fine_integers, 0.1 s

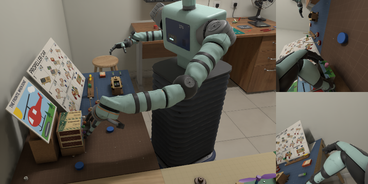R 244 -422 91, 55 78 -30, 80 -59 -5, 81, tips 13 -10 103, 18 89 104, 3 90 105. L 664 159 52, 53 -20 -82, 36 93 0, 61, tips 13 -2 105, 18 -76 105, 3 -76 106. Base. Camera 843 856 637, -43 -74 -52, -86 51 -1
24368,-42150,9084,-19390,-9308,-13891,8060,1260,-1033,10330,1783,8897,10429,339,8961,10529,66377,15856,5195,4662,25036,-1454,6099,1310,-215,10459,1793,-7563,10535,337,-7586,10558,0,0,0

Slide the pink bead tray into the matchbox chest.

24356,-42145,9090,-19385,-9308,-13899,8060,1258,-1031,10331,1785,8896,10429,337,8961,10529,65411,16146,5228,4664,25039,-1452,6049,1313,-310,10460,1788,-7595,10531,342,-7616,10559,5,0,-4
